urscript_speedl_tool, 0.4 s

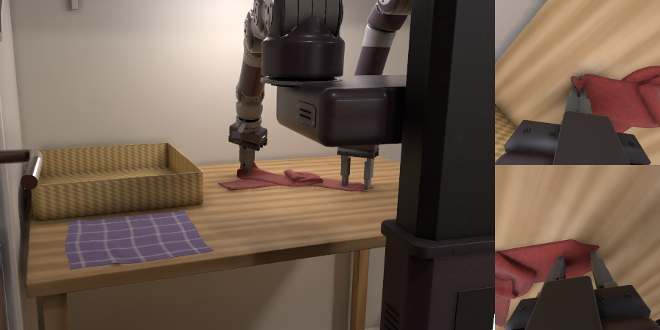R 285 365 1362, -1 100 1, 88 1 -48, 48. L 0 351 1475, -4 96 28, 85 17 -49, 4. Base. Camera 379, 0 23 97, 100 -1 0

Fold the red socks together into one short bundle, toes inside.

speedl(in_tool([0.002, -0.028, -0.001, 0.01, 0.01, 0.00]), a=5) # right
rq_move(179) # right
speedl(in_tool([0.000, 0.000, 0.000, 0.00, 0.00, 0.00]), a=5) # left
rq_move(255) # left
set_base([0.000, 0.000, 0.000])
